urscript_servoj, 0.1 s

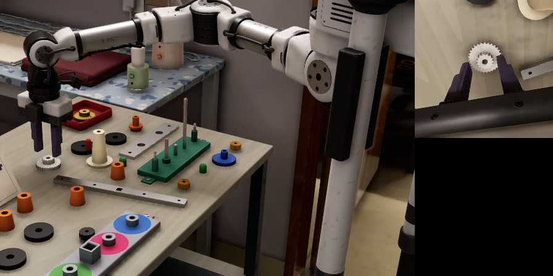R joints 11 92 -98 78 -87 82 139, 776 278 42, 0 1 -100, -96 -29 0, 38. Torso joints 624. Base. Camera -397 1015 716, 62 -66 -43, -71 -70 4
servoj([0.1989, 1.5979, -1.7068, 1.3616, -1.5138, 1.4372, 2.4295])
rq_move(166)
set_torso([0.624])
set_base([0.000, 0.000, 0.0000])

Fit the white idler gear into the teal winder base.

servoj([0.1969, 1.5945, -1.7090, 1.3621, -1.5160, 1.4341, 2.4320])
set_base([0.000, 0.000, 0.0001])
